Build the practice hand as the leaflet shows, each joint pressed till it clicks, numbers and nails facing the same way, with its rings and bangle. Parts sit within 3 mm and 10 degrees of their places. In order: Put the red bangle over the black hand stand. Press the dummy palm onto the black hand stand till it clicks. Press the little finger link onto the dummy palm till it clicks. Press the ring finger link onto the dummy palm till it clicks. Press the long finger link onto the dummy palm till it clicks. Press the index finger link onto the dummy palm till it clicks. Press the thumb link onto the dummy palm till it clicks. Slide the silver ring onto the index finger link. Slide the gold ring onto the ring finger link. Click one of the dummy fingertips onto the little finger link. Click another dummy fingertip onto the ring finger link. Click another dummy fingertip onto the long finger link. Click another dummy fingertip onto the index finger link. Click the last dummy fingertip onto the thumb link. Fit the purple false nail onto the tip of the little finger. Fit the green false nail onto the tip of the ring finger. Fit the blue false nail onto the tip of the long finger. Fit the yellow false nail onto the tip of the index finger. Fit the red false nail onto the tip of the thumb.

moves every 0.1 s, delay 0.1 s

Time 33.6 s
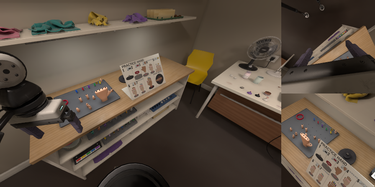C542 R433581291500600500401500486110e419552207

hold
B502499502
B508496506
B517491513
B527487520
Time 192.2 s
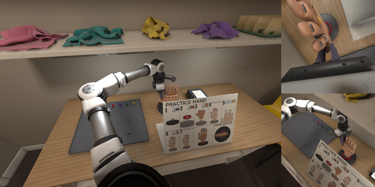C542 R535623380521598499495500400017e451571325

hold
R500505500
R500501500500500501513
R500500500
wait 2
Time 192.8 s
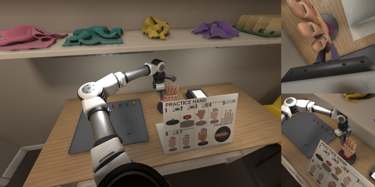C542 R535623379521598499495500400029e451571325

R500498500
R499487500
R497476500500498500500
R491477501500489498500
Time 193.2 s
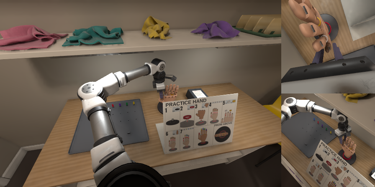C542 R535620379520598499495500400030e451568324

R485486503501478496500
R479494504501469495500
R476497504502465494486
R475499504502463494500
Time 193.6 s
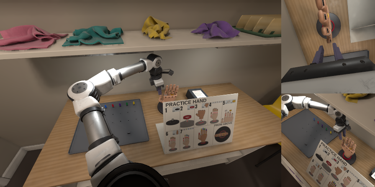C542 R530614380524597507523501403030e445566320

R474502505502463495500e476497479
R473505505504463496500e480497481
R473508505505463498500e483493482
R473509505506463498500
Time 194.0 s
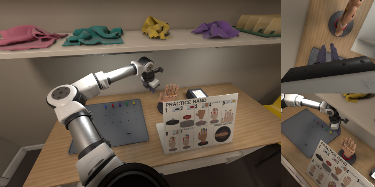C542 R518615382523594524570501429016e435564311

R473510505506463498500
R473512504506463499500
R473512504506463499500
R472511504506463498500
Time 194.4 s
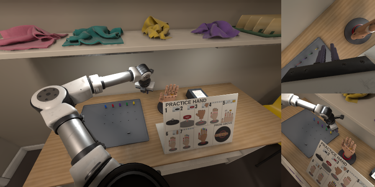C542 R507619385507591541597504475016e431560306

R471511503506463499500
R472511502506463500500
R472511502506463501500
R471512501505463503500
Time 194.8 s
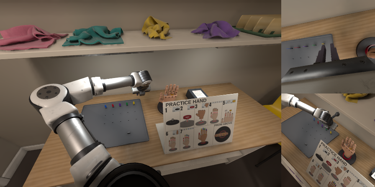C542 R493625386481586547593501535016e432559307

R471512500504463505500
R472511499503462506500
R472511498503462506500
R472511497503463506500
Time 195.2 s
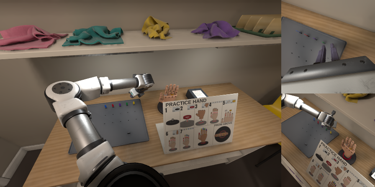C542 R483629386456582536566503575016e437560313

R472512497502463506500e519505516
R474512497502463506500e522500516
R475511497503464506500e523496515
R475512497503471505500e515501510
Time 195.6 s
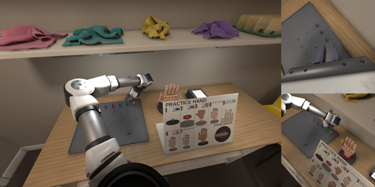C542 R470634385435576505511503599016e448562321

R474514499502479503500e505508505
R475516500501489501500
R479514501500496501500
R487509500
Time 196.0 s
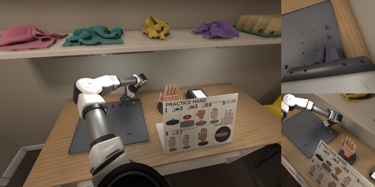C542 R459641384433573490485500599016e448566322

hold
hold
hold
hold
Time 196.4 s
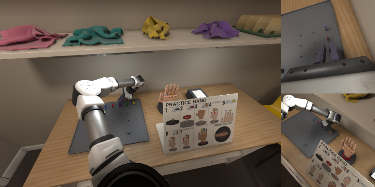C542 R457642384432573489485500599016e448566322

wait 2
R500507500
R500514500
R500516500
R499512500
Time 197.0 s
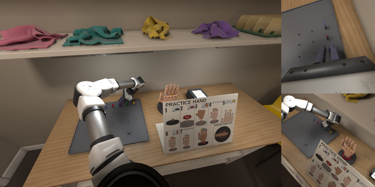C542 R457646384433573489485500599016e448568322

R499507500
hold
hold
R500500500500500500484
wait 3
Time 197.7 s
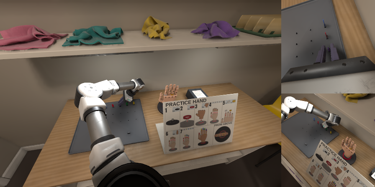C542 R457648384432573489485500599016e448570323

hold
hold
hold
hold
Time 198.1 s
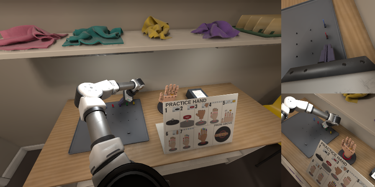C542 R457648384432573489485500599001e448570323

R500494500
R500489500
R500491500
R501495500500501500500
R505490500500508500500
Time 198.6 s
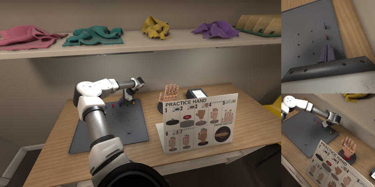C542 R457645384432573489485500599001e448568322

R510481500500516501500
R517477500500526502500
R523479500501534502500
R526481500501537502500
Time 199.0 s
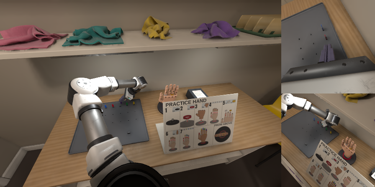C542 R461639385431572505507500600001e446561320

R528482499501538501500e484483481
R530483499502538501500e477493478
R530483499502537501500e472503476
R530482499503537501500e474499474
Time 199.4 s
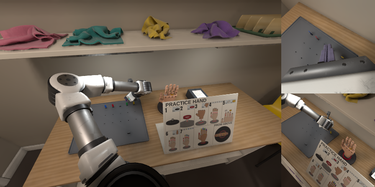C542 R473631384442570543559499581001e439553312

R531482498503537501500e473501472
R532481497503538502500e474503471
R533482496502538501500
R533482495502538501500
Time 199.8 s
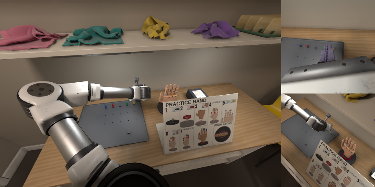C542 R488622383477566571595499532001e426553297

R533482494502537501500e478506470
R533482493502537499500
R533483493502538498500
R531483492502536498500e492495480
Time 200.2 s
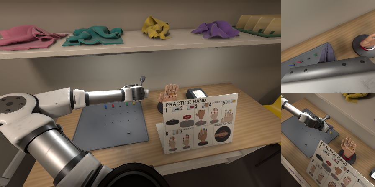C542 R502614380517564575598500478001e419553286

R529483492502534497500e494501487
R526484493501531497500e498497493
R522485494501527497500e498506500
R521486495502525498500e493534507
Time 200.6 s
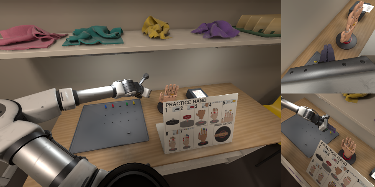C542 R514607376551562559576499435001e417553283

R523486493502528498500e492557514
R527485490502533498500e500563523
R530484488502536498500e511559533
R531486488502538498500e522547541
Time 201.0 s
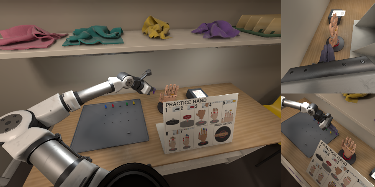C542 R524601372573559533542499409001e418576292

R532489492502529498500e523524536
R534493497e520503528
R536494500500503500500
R537498502
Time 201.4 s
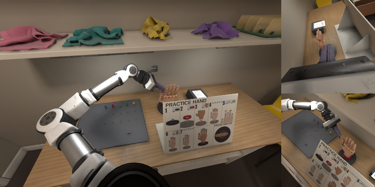C542 R536598369582557509511500401001e425582302

R537499505
R537500505
R534500503
R529500503
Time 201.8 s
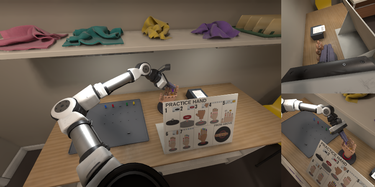C542 R552597371582557508510499401001e433578312

R519500503
R508500501
hold
R500500500
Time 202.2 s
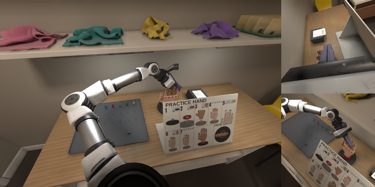C542 R561597372582557508511499401001e438576317

hold
hold
hold
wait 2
R501500512
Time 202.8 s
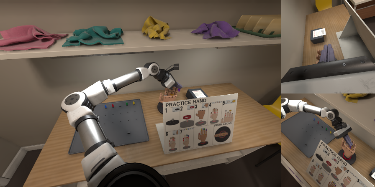C542 R561597372582557509511500401001e439576317

R501500523
R501500524
R500500517
R500501510
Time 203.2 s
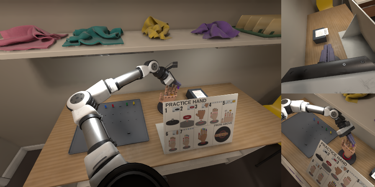C542 R561597380582557508511499401001e443578320

R500503505
R500504502
R499504500
hold
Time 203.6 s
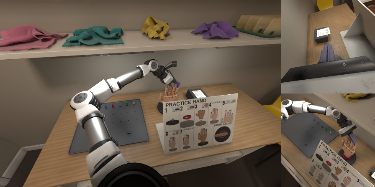C542 R561598382582557508511500401001e443579320

R500502500
hold
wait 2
R500501500
hold
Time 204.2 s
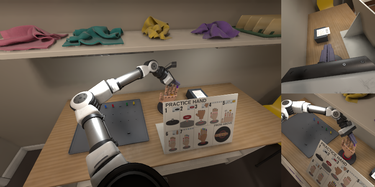C542 R561599381582557508511500401001e443579320

R500501500
hold
hold
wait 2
R500501500500500504500
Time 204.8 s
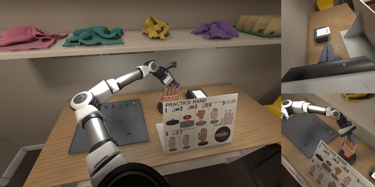C542 R561599381582557509511500401001e443579320

R501503500499500511500
R502504501499500515500
R502504501499500513500
R502503501499499509500
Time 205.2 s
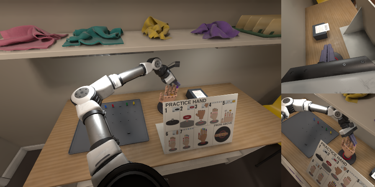C542 R562600381574567508511500401001e447572322

hold
R500503500500500502500
hold
hold
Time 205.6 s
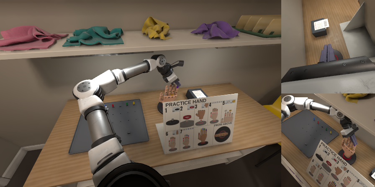C542 R562600382568573508511500401001e450567324

R500501501
R500500501500500500515
hold
hold
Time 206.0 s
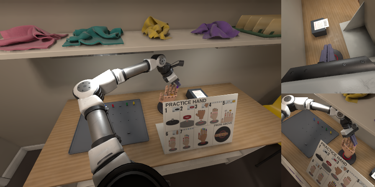C542 R562600382568573508511500401002e450567323

hold
R499498499
R493491499500496500500
R484485500500490500500
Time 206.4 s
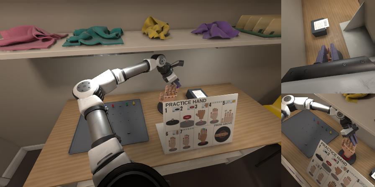C542 R562600381568573508512500401016e450567323

R473487500500479500500
R466495501500469499500
R462500501500465499500e476455462
R462501501500464499500e482466467
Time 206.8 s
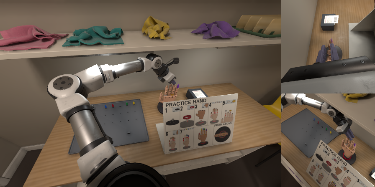C542 R548596382559572535551501414016e439550310

R462502501500464499500e485484476
R462503501501463499500e485501485
R461506502501463499500e488517496
R462509503501462499500e494517503
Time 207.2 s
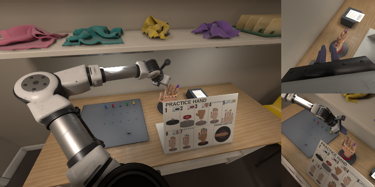C542 R531597383534571562587500451016e432549303

R464513504500462500500e504506508
R466517505501463500500e511500512
R466521505501463501500e513512519
R467524504500462501500e515516523
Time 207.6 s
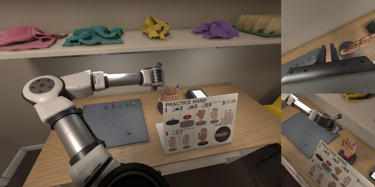C542 R516603385498570572600500503016e435553308

R467526504500462500500e520513524
R468525503501462501500
R468526502500462501500e525506522
R469526501500462501500e525507521
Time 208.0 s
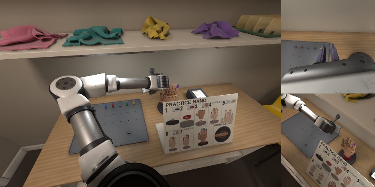C542 R505612386465569564587499548016e440557314

R470526500500463501500e524511520
R471526499499463501500e526504518
R471526498499463501500e529496516
R471524498500463502500e527497514
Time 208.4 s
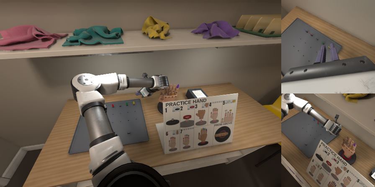C542 R492623386437569536550500587016e451559322

R472524498500463502500e527499513
R474524498500464501500e523506512
R475523500501470500500e512515509
R474523501500479500500
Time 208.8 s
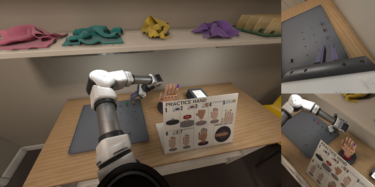C542 R479634385426567496494500600016e462561328

R475520502500489500500
R480516503
R489509502
R496503501
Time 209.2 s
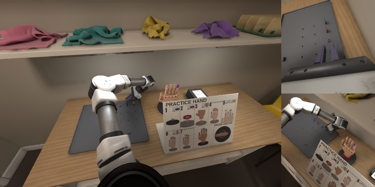C542 R470641386427567488484500599016e460566329

hold
hold
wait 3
R500507500
R500514501
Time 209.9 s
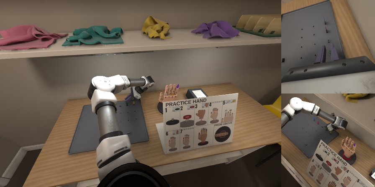C542 R470641386427567489485500599016e460567329

R500517501
R500514500
hold
R500502500
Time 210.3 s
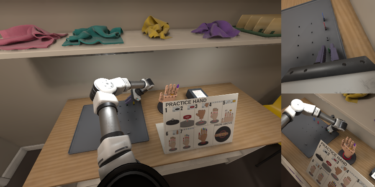C542 R470647386427567489485500599016e461570329

hold
R501501500500500500484
hold
R500500500
hold
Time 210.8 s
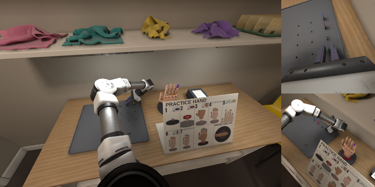C542 R470648386427567489485500599012e461570330

hold
hold
hold
hold
R500494500
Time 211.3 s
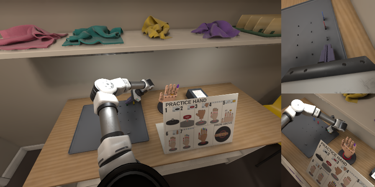C542 R470648386427567489485500599001e461570330

R501488500500501500500
R502481501500507501500
R505476502500515501500
R509475502500524502500
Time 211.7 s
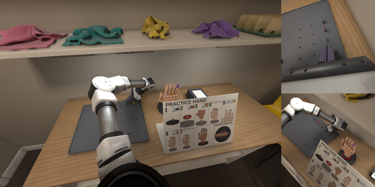C542 R471642387426567494492500600001e460567329

R512475503501532502500
R515476504501535502500
R517477503500536502500e479475480
R519479502500536502500e469491478
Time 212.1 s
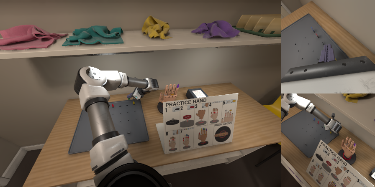C542 R478630388431564534543500590001e453551321

R519478503502536501500e461504475
R521478503503536501500e460507473
R522478502503536501500e461508470
R523478501502536501500e466502468
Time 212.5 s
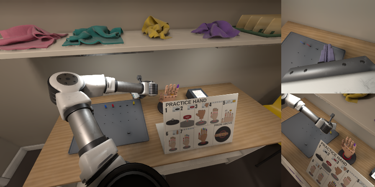C542 R485622389453562563579499561001e441552313

R524479500502536501500e469497466
R525478499503537501500e468504464
R524479498503537500500e471505463
R524479497502536500500e475501464
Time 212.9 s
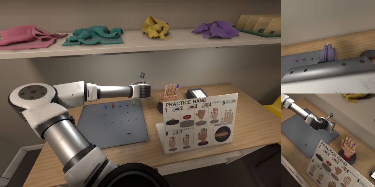C542 R495613389490559580599500512001e427553300

R524479496502536500500e480503468
R524480495502536499500e486496472
R523481495501535497500e493488478
R519482495501529497500e501478486
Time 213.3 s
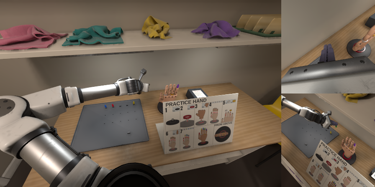C542 R506604386532557576592501461001e419553286

R514485497501522497500e505480493
R511487499501519498500e500499499
R511488499501519499500e489535504
R515485496502523499500e485565512
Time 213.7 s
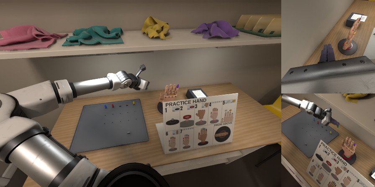C542 R512598385557555562574499433001e419547283

R518484492502528498500e492572519
R520483491502532498500e505563528
R522483489502535498500
R524484489502532499500
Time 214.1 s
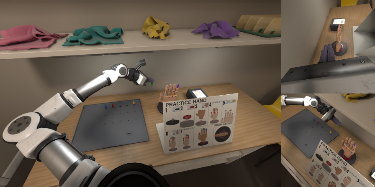C542 R521590381581552529534499406001e419578294

R526487490501524499500
R532491490501514499500
R539495490500506500500
R543499490
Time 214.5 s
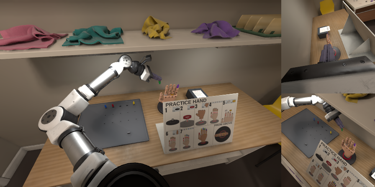C542 R532586377586550510511500401001e425582303

R544501490500500500500
R542504491
R538507492
R528512494
